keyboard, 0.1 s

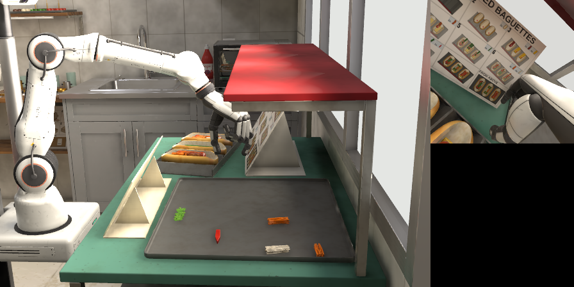R 40 454 1552, -3 100 -2, 99 3 -13, 41, tips 21 23 177, 22 109 178, 9 62 105, -14 57 94, -30 55 85. Base. Camera 540, -1 27 96, 100 2 0

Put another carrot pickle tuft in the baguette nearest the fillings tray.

> d5 f1 s23 q1 x1
